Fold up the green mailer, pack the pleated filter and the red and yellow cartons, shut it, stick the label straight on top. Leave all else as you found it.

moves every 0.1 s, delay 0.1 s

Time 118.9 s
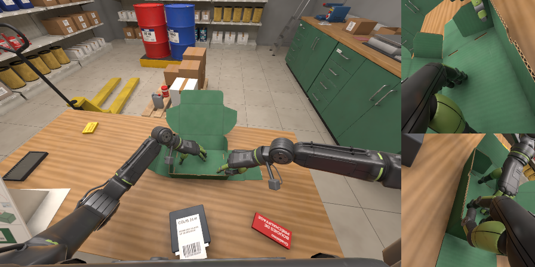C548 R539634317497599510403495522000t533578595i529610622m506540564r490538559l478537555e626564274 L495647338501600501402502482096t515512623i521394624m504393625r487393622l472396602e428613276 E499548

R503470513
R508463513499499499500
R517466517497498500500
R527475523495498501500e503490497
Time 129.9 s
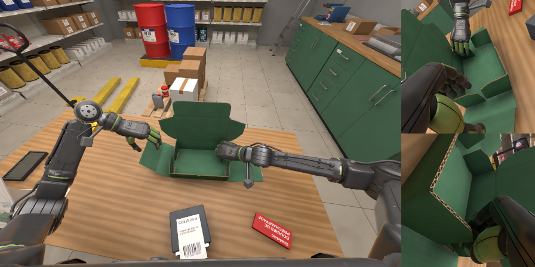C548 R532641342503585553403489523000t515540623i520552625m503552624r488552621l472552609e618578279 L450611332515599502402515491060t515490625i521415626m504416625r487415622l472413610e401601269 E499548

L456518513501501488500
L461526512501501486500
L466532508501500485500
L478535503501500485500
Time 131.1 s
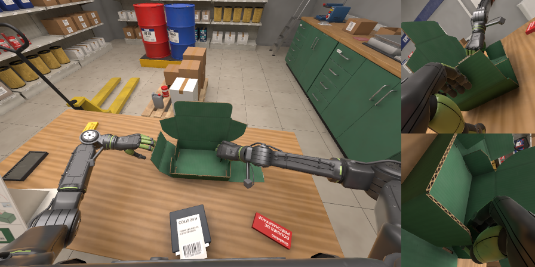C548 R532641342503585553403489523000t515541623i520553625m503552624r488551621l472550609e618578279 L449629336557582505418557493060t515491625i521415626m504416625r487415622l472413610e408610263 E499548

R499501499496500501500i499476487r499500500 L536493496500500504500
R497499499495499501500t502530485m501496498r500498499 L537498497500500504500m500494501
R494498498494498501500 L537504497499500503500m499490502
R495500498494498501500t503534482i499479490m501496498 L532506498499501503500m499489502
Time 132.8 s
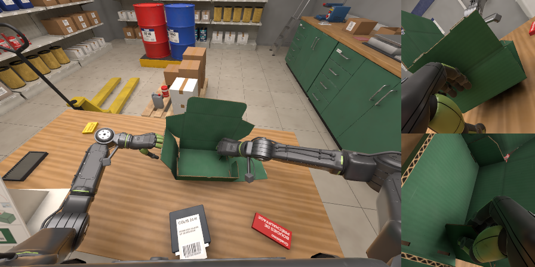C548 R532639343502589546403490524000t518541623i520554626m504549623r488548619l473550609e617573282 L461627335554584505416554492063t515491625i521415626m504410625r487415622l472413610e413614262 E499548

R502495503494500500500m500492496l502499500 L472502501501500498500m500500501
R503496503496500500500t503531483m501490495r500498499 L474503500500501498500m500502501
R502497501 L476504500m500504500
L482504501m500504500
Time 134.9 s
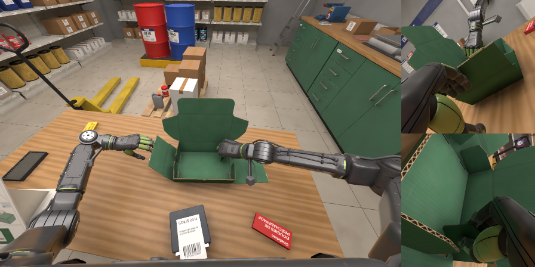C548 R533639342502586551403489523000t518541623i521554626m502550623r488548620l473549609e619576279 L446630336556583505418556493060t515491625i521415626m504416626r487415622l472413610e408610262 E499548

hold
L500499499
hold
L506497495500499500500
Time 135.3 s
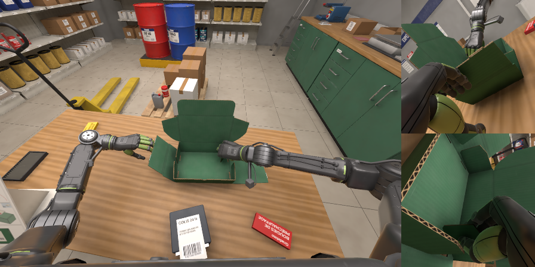C548 R533639341502585552403489523000t518541623i521554626m502550623r488548620l473549609e619577278 L446630336556583505418556493060t515491625i521415626m504416626r487415622l472413610e408610262 E499548

L516494490500498500500
L523492486500498500500
L525492485500498500500
L526493488500498501500
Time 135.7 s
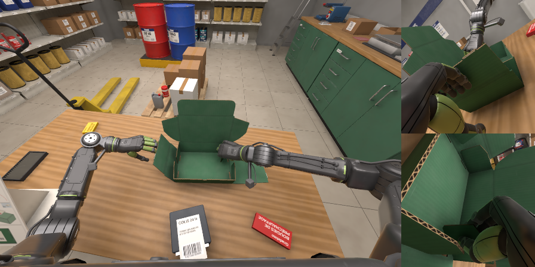C548 R533639341502585552403489523000t518541623i521554626m502550623r488548620l473549609e619577279 L452628332556583505418556491060t515491625i521415626m504416626r487415622l472413610e409613258 E499548

L526495492500498502500
L526496496500499502500
Rt501529484m503489493l500501500 L527497498500500503500
L521497499
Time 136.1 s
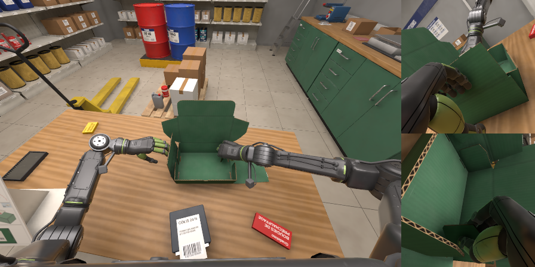C548 R533639342502585552403489523000t518541623i521554626m502550623r488548620l473549609e619577279 L464626329553584507416554489060t515491625i521415626m504416625r487415622l472413610e411616254 E499548

L510498498500500501500
hold
Rm498490494l500499500
hold
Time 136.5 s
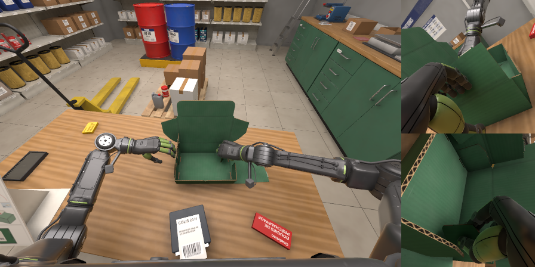C548 R533639342502585553403489523000t518541623i521553626m507551623r488548620l473550609e619577279 L468626329552585507415552489060t515491625i521416626m504416625r487415622l472413610e413617255 E499548

hold
L507501501500499500500i501499500
Rt501529485m499489493r501495497l500501500 L513502502500498500500
L515504501500498501500
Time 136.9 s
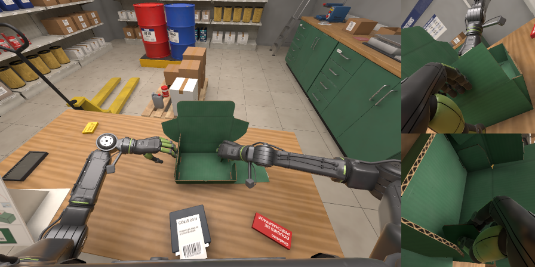C548 R533639342503585553403489523000t518541623i521554626m506551623r488548620l473549609e619577279 L470627329552585507416552488059t515491625i521418626m504416625r487415622l472413610e413617255 E499548

L515506499i500496500
L514507499500499503500i500494500
L512506499500500505500i499493500
L508503499500500504500i499493500
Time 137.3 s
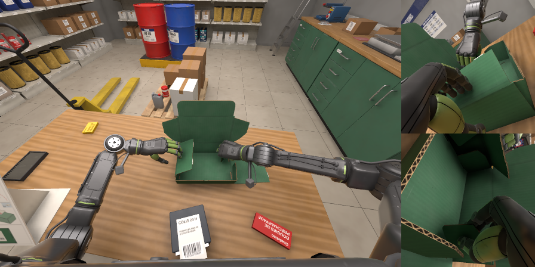C548 R533639342503585553403489523000t518541623i521554626m506550623r489547620l473550609e619577279 L475629330549587508414550487059t515491625i521418625m504416625r487415622l472413610e416618255 E499548

Li500494500
hold
Li500499500
L502503498t500496500i500505500m500504501r500505500l500504500
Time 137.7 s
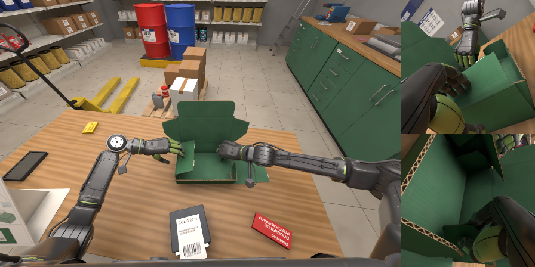C548 R533639342503585552403489523000t518541623i521554626m506551623r489547620l473550609e619577279 L476629330548588508414548487061t515491625i521412625m504417625r487415622l472413610e416618256 E499548

L507504497499504500500
L512506496499508500500t500496500i500510500m500504501r500505500
L516508496499506505500t500496500i500505500m500504501r500505500l500503500
L516509497499502512500t500496500i500505500m500503501r500505500l500503500
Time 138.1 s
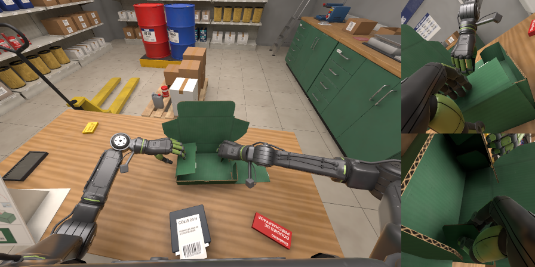C548 R533639342503585552403489523000t518541623i521554626m506550623r489547620l473550609e619577279 L478629329549587506414549491052t515487625i521418625m504423624r487420622l472417610e418618258 E499548

L513509498498501515500t500496500i500505500r500504500l500503500
Ri498479490m499488493l500499500 L508508498498501516500t500496500m500498501l500503500
L506508498498500516500i500501500m500499501r500503500l500506500
L505510498498500516500t500494499i500501500m500500501
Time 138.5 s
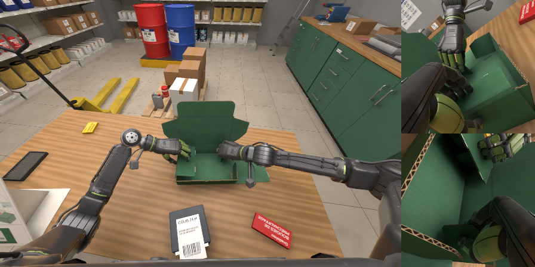C548 R533639342503585552403489523000t518541623i522554626m505550623r489547620l473549609e619577279 L483631329530595504405530492043t515483625i521425625m504424624r487425622l472422610e418616263 E499548

L504513498498501516500
L503517498497500517500
L501522498497500517500
L499526498497500516500t500491499i500501500
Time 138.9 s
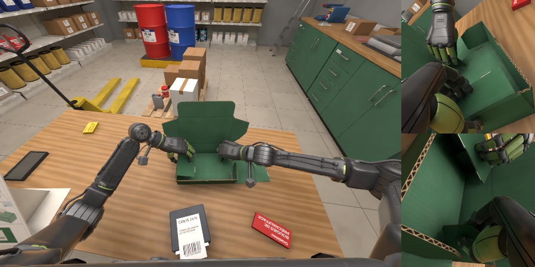C548 R533639342503585553403489523000t518541623i522553626m505550623r489547620l473549609e619577280 L485632330514599503401514492044t515485625i521425625m504426622r487427622l472426610e419614270 E499548

Lt500489499i500501501m500498503
L496527498497499509500t500488498i500501501m500498503
R499500502500500500500 L499501502500500500500t501486498i500502501
Lt501484497m500498503
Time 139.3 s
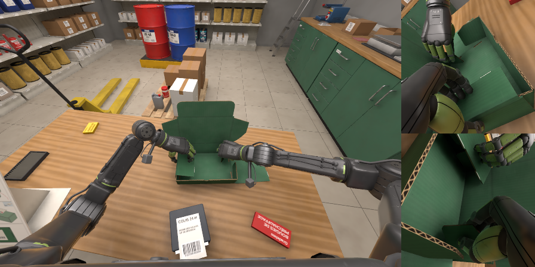C548 R533639343503585553403489523000t518541623i522553626m505550623r489547620l473549609e619577280 L485631330506600503401506492044t515486625i521426624m504428622r487427622l472426610e420612273 E499548

Lt501483497i500506500m500502502r500502500l500502500
Lt501483497r500503500
Lt501482497i499506499m500504500
Lt501481497i499506499
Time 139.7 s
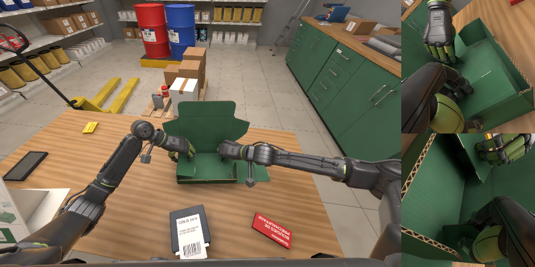C548 R534639342503585553403489523000t518541623i522553626m505550623r489547620l473549609e619577279 L485631330508600504401508492041t516483624i521427625m505426624r487429622l472427610e420612272 E499548

Rt500521490i497485493m500492494r500497498 L501503499499500501500
Rt500506498i499495499m500497499r500499499 L500504497499500498500t500485498i500503500m500502501r500498500l500499500
Rt500499500i501501500m500501500r500501500l500501500 L499505496499499496500t500493499i500499500m500500501r500496500l500496500
Rt500497500i502503500m500503500r500504500l500504500 L499506495499499495500t500499500i500497501m500498501r500494500l501495500
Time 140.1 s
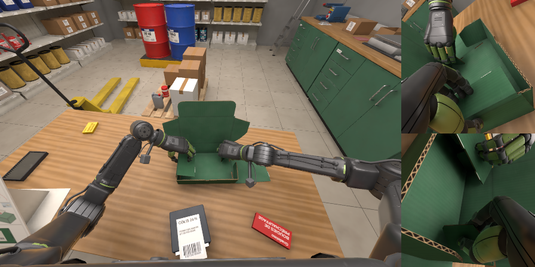C548 R534639342503585553403489523000t518539623i521554626m505550624r489547619l473549609e619577279 L485631330510599503401510492040t515482624i521428625m504426624r487429622l472427610e420613271 E499548

Rt500496500i502509501m500506500r500508501l500506500 L499507494498500495500i500496501l501496500
Rt498481500i501518499m500519501r500517501l499521501 L499508493498500495500m500499501
Rt498478501i499518499m499521502r500520502l499524500 L499508494498500496500i500499500
Rt498484501m499515501 L499507495499500498500
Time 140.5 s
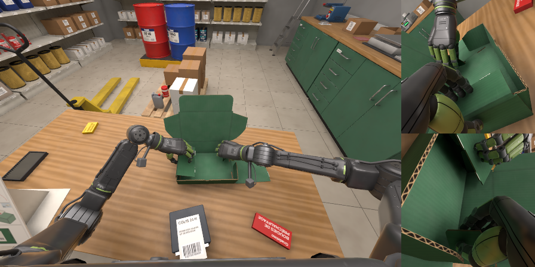C548 R533640342503585553403489523022t517528624i523567626m505563624r489560620l472563610e619577279 L485632329519598503402519491045t514484624i521424626m504423625r487424622l473423610e419614267 E499548

R500494499t499494501m499508501r499512501l501509499 Lt502497500
R501475496500501500500t499500500l500504500 Lt502496500
R501459493499503501500t499497500i500504500m500506500r499508500l500506500 Li500502500m501500501r500505500l500504500
R500461491498508503500t499485500i500515500m500516500r500517500l500513500 Lt501492499i500504499m500501500
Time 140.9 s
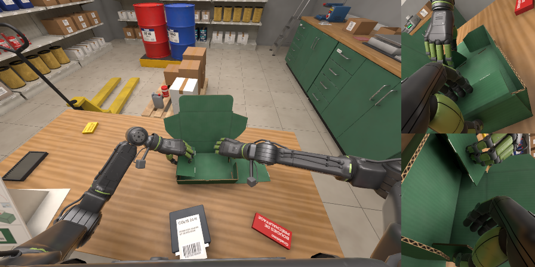C548 R534633341503585553404489524043t515517625i521576625m504575626r488575622l473577609e620575278 L485632328520598503403521491045t514484624i521424626m504423625r487424622l473423610e418615266 E499548

R501473491496513505500r500515500l500512499 Lt501491499
R502484491495516506500t500490500
R502490492496517506500l500503499 L500505497498500501500i500503500
R501493492496517506500r500501500
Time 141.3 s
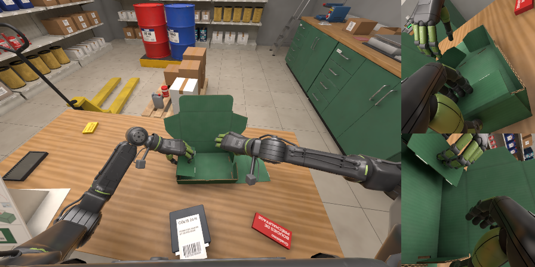C548 R535622337506588546411483543072t515503625i521590625m504590626r488590622l473588610e622573276 L485632328520598503403521491044t514483624i521426625m503422625r487427622l473426610e418615266 E499548

R501494492496517506500
R502496493496517506500l500502499
R502497492496517506500e496506502
R502497492495517506500e495506503
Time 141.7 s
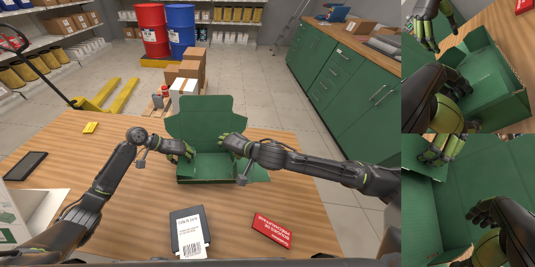C548 R536621334509592539427479566073t515502625i521590625m504590626r488591622l473591608e622577275 L485632328521598503403521490044t513483624i521426625m503422625r487427622l473426610e418615266 E499548

R502496493495517506500e494508503
R502497492496517506500e494509502
R502497492496516505500 Lt502493499
R502497492495516506500
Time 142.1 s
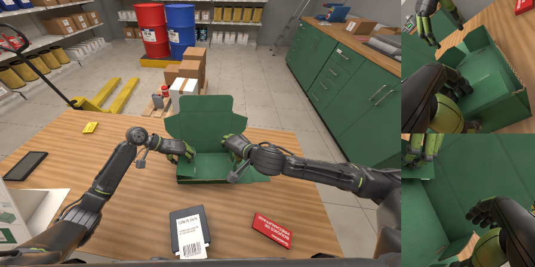C548 R536620331509595531446478581073t515502625i521590625m504590626r488591622l473589609e620580276 L485632328520598503403521490044t513483624i521426625m503422625r487427622l473426610e418615266 E499548

R503497493495517506500
R502497492496517506500
R502497492496517505500
R503498492496517505500
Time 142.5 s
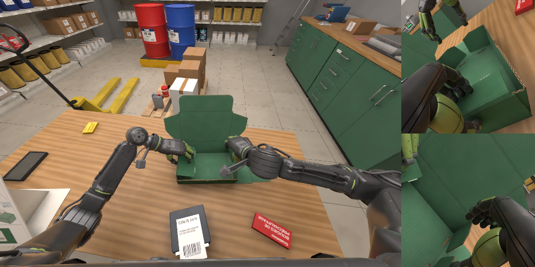C548 R537619327506597522470481593073t515502625i521590625m504590626r488591622l473589609e617584277 L485632328520598503403521490044t513483624i521426625m503422625r487427622l473426610e418615266 E499548

R503497493496516506500
R503497492495516506500
R503497493496515505500e492505506
R501499496498509503500
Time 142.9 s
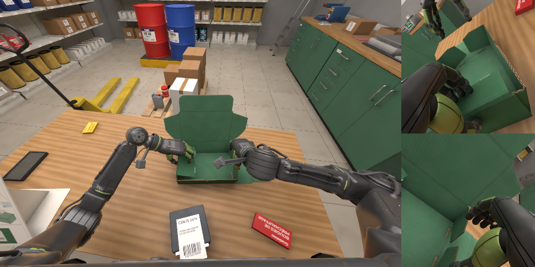C548 R539618324502599514496486599073t515502625i521590625m504590626r488591622l473589609e613588278 L485632328521598503403521490044t513483624i521426625m503423625r487427622l473426610e419615266 E499548

R500499498499503501500
R500499499 L500504497
hold
Ri500501500
Rt500495499i500508498m500504499r500501500
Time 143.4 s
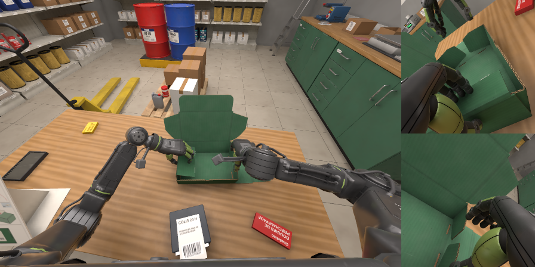C548 R539618323500599512505488599073t515502625i521590625m504590626r488591622l473589609e612588280 L485632328520598503403521490044t513483624i521426625m503423625r487427622l473426610e418615266 E499548

Rt500481496i500522493m500515496r500509498l499507498
Rt500470489i500532486m500528490r500517496l498514494
Rt501469484i500530484m500528488r500529489l497527484
Rt499480486m500524487r500528487l498526481
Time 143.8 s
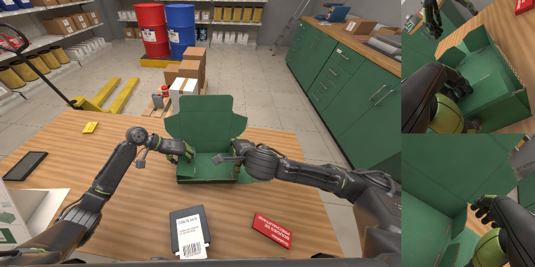C548 R539618323500599512504488599096t515479619i521617616m504611619r488604619l472598605e612588280 L485632328520598503403521490044t513483624i521426625m503423625r487427622l473426610e418615266 E499548

Rt500489490m500514491l498521481
Rt501494494r500511493
Rr500506496
R500502500r500503497
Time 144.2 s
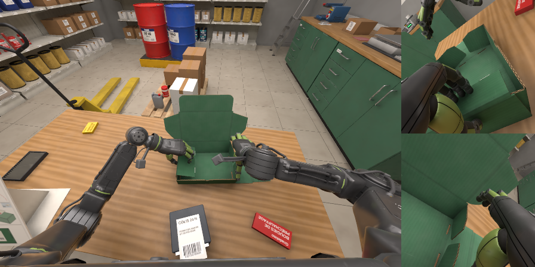C548 R539618323500599512504488599096t515464606i521629607m504630608r488628607l470621588e612588280 L485632328520598503403521490044t513483624i521426625m503423625r487427622l473426610e418615266 E499548

R498513501l499503497
R496524501499500499500
R495529500
R495528501499500500500
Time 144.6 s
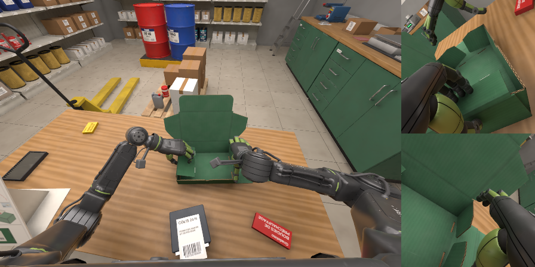C548 R538625324501599511504489599096t515464606i521629607m504630608r488631604l469625584e611591278 L485632328520598503403521490044t513483624i521426625m503423625r487427622l473426610e418615266 E499548

R497522500
R499516499
R500512499
R500510499e501500498
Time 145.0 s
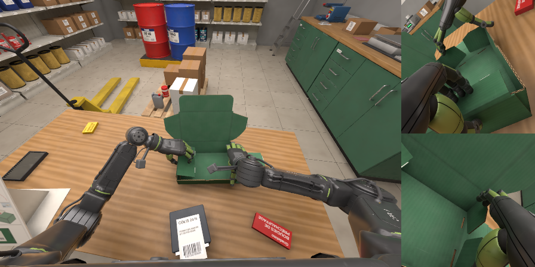C548 R536634324501599510504490599096t515463606i521629607m504630608r488631604l469625583e610595276 L485632328520598503403521490044t513483624i521426625m503422625r487427622l473426610e418615266 E499548

R501511499
R501513500
R502514500
R501514500
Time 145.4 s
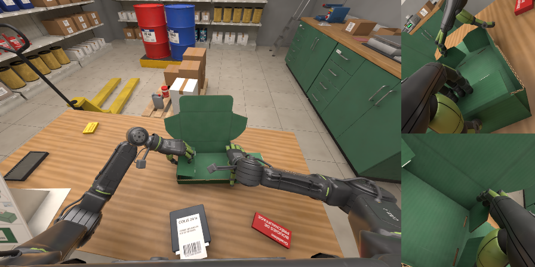C548 R536636324500600508504492600096t514463606i521629607m504630608r487631604l469625583e610595277 L485633329520598503403521490043t513483624i521426625m503422625r487427622l473426610e419615266 E499548

R497514500t503500501
R492513500r500500501
R489513500
R487513500t510500501
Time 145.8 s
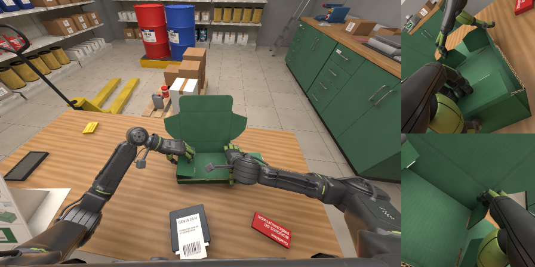C548 R534636324500600506504494600096t508464606i521629607m504630608r487631604l469625583e608596278 L485633329520598503403520490043t513483624i521426625m503423625r487427622l473426610e418615267 E499548

R486512500505502500500r500499501
R487512500t517499501
R491513501503502500500t520499500r501499500
R495515501500502500500t522499500
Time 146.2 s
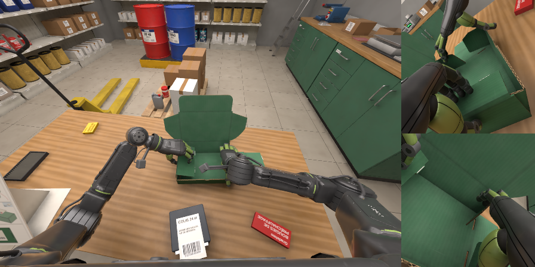C548 R529636324500600506503494600096t504465606i521629607m504630608r486631605l469625583e603598280 L485633329520598503403520490043t513483624i521426625m503423625r487427622l473426610e418615267 E499548

R496516501499502500500t524499500
R497516501500503500500t524500500r502500500
R497517501500503500500t522501500 Lt504494500i500501500
R498517501500503500500t520501500
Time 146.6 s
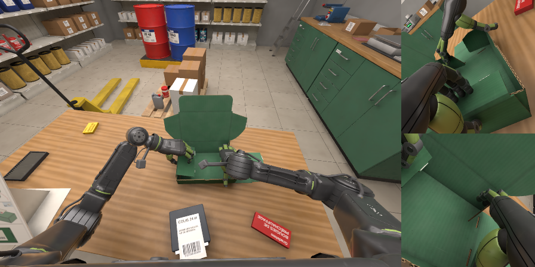C548 R529637324500600498503502600096t514462605i521629607m505631608r487630605l469625583e602598281 L484633329520598503403520490043t513483624i520426625m503423625r487427622l473426610e418615267 E499548

R498518501500502499500t519502501r502500500
R498518501500502499500m498499501
R497517501502503499500t514503501r503501499
Rt513503501m498498502
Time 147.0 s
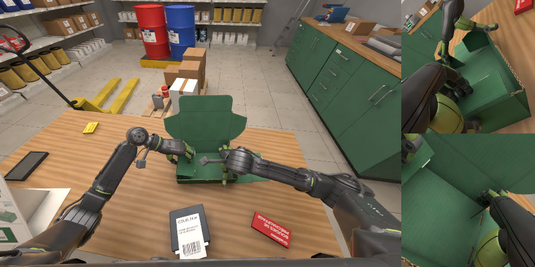C548 R529638324499600492502508600096t519462605i521629607m505632607r486630605l469625583e602597282 L484633329520598503403520490044t513484624i520426625m503423625r487427622l473426610e418615267 E499548

Rt512504501m497498502
hold
Rt511505502m497497502r504501499 Lt504494500
Rt510505503r504502499
R497515501t509505503m497496502
R497511501503503498500t508506503r505502499 Lt504495500
R497508501501503498500t507506504e496502502 L499503499
R497505501500503499500t506506504r505502498 L499502499m500500501
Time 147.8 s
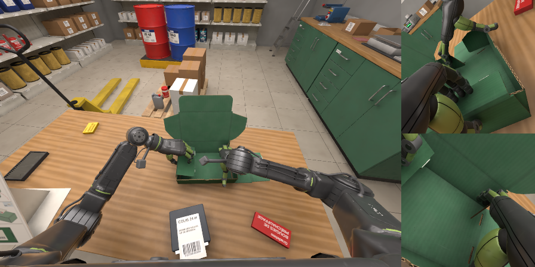C548 R529638324499600491502509600096t519462605i521629607m505631608r486630605l469625583e602597282 L484633329520598503403520490044t513484624i520426625m503423625r487427622l473426610e418615267 E499548

R499503500500502499500t499507506i500499502m498496503r503498502l501497504 Li501501500
R500502500500501499500t496510508i499496503m499496502r502497503 L500501498t503496500m500501500
R500501501499501500500t496518512i499490506m499494503r501495504l501496505 Lt503497500
R500500502498501500500t496515510i500493504m499496502r501496503 Li500500499
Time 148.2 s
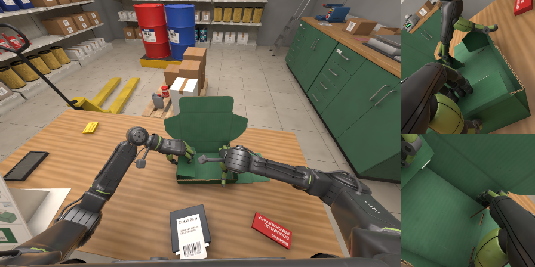C548 R529638323500599490504510599096t520463606i521629608m505630609r486629606l470624585e601597283 L485633328520598502403520491044t514483625i521426625m504422626r487427622l473426610e419615266 E499548

Rt498510507i500497502r501496503l501497503 Lt501498500
R501501501499500500500t499503502i500502499 Lm501500500
R502501500499500500500t500501500i500503499m500500501r501497502l501498502 Lt500496500
Rt500501500i500502499r501498502 Lt501494499i500502500r500502499
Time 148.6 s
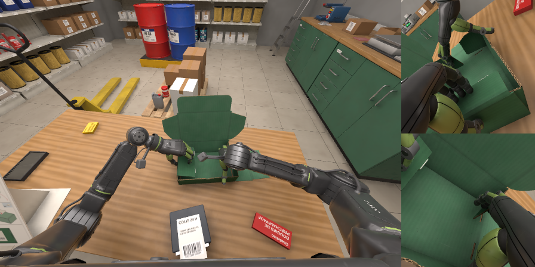C548 R529638323500599487505513599096t515471613i521622612m504626611r487624610l471620590e601596283 L485633328520598502402520490044t515484625i521426625m504423625r487428622l473426610e419615266 E499548

Lt501493499m500501500
Rl500499501 Ll500501500
Lr500501500
Lt501496500
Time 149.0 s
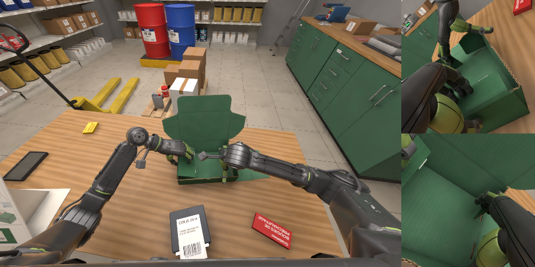C548 R529638324499599486505514599096t515470611i521624611m504626611r487622612l472618591e601596283 L485633328520598502402520490042t515482624i521427625m504423625r487429621l473427610e419615266 E499548

R500500499500500500500 Lt501497500
R501500500 Lt501498500i500500501
R503501501501498500500
R505501501502496500500
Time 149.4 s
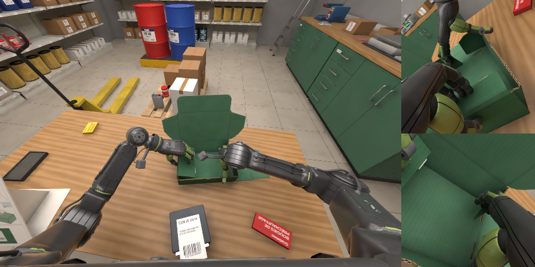C548 R529638324499599485505515599096t515470611i521624611m504626611r487622612l471618592e601596283 L485633328520598502402520490042t514483624i521427625m504424625r487429621l473427610e419615266 E499548

R504502502501496500500t499500501r500502499l500502498 Lt500498500
R504502503501495500500t499498499i500502499m500501500r500504497l499504496 Lt500499500
R504501502501494500500t499497498i500503498m500502499l499505495
R503501501501493500500m499502499r501504496
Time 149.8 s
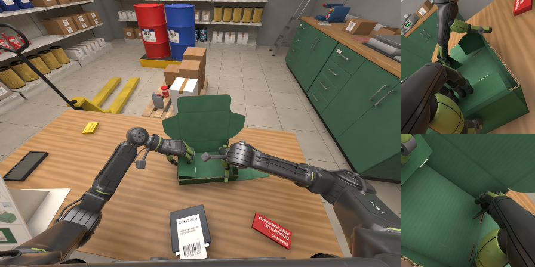C548 R530638325501599487498513599096t516467610i521625611m505626612r487623611l471621589e603595282 L485633328520598502402520490042t515483625i521426626m504424625r487429622l473427610e419615266 E499548

R501500500501492500500t499500499r501505495 Lm500499500
R501500499501492500500t498501500r501506495
hold
Rr502506496
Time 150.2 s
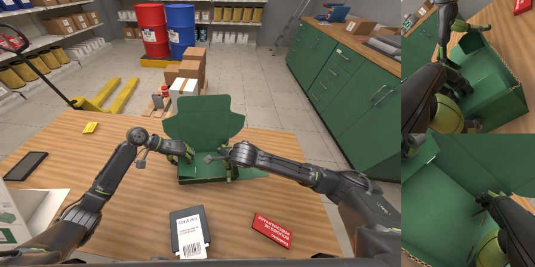C548 R531639325502599487488514598096t516464607i521627609m505629610r486626608l470622587e605594282 L485633328520598502402520490043t515483625i521426626m504423625r487429621l473427610e419615266 E499548

Rt498503501m498498501r503506496
Rt498503502
Rt498504502r504506496
Rt500503503i500499501m499498501r502497503l501497504
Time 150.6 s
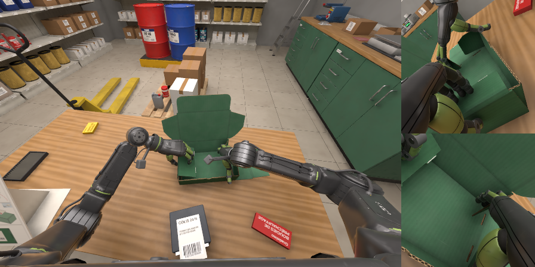C548 R531639325502599486488514598096t515465607i521627609m505629610r486627607l470622587e605594282 L485633328520598502402520490043t515483625i521426626m504423625r487429621l473427610e419615266 E499548

Rt500507505i500496502m499497501r502496504
R500499500501499500500t500517510i500491505m499494502r502497503l501498502
R500499500499499500500t501529514i500485507m500490504r502497503l500498502
R500499500t501529514i500486506
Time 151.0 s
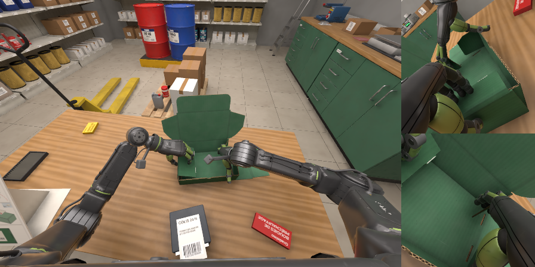C548 R531638325502599487487514598096t515468610i521623612m504626611r486623611l471619590e605594282 L485633328520598502402520490043t515483625i521426626m504423625r487429622l473427610e418615266 E499548

R500500500499499500500t501525511i500490504m500493503r502498501
R499501500499499500500t500515506i500495502m499494503r502497502l501498502
R499501501498500500500t501515504i500497502l501498502
R500501501499500500500t501515503i500496502m499494503r501497502l501497503
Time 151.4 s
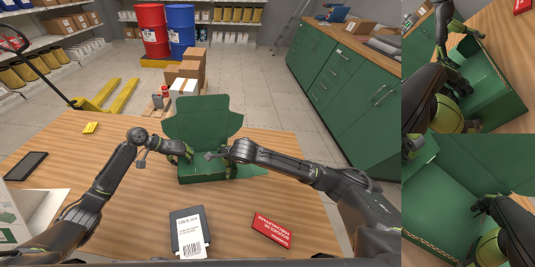C548 R531637325502599483487517598096t515493623i521608618m505619614r486620614l472617592e605593283 L485633328520598501402520490043t515483625i521426626m504423625r487429621l473427610e418615266 E499548

Rt501516502i500494503m499493504r501496503l500495504
Rt501514501i500494503m499493504r501496503l500495504
Rt501514501i500494503m500493504r501495503l500496503
Ri500489506m500487507r501490505l500492506
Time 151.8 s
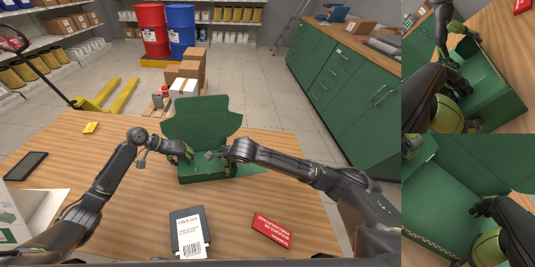C548 R531637326502598483487518598086t515506625i521601622m504613618r486615617l472612597e605593283 L485633328520598501402520490044t515483625i521426626m504423625r487429621l473427610e418615266 E499548

Rt501503501i500495504m500490506r501488504l500491506
R499499499t500492500i500500502m500495504l500492505 L500500499
Rt500491501i500502501m500498502r500492501l500494504
Rt500485499i500510498m500511496r500513495l500506497
